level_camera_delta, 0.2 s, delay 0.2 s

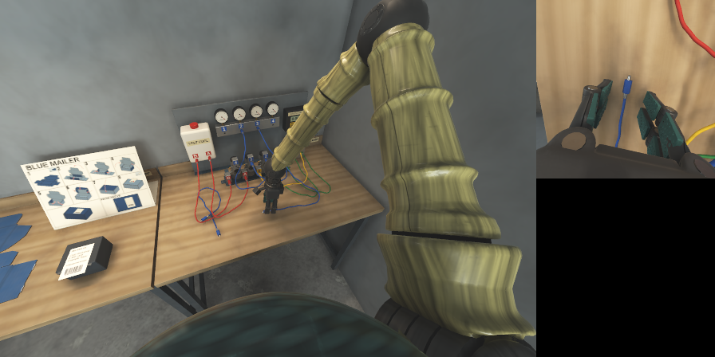R 6 705 551, -9 100 0, -11 -1 99, 54. Base. Head -17 44. Camera 760, 0 69 72, 100 0 0

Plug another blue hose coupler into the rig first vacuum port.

R501504502499496500474 B500500500 E500500
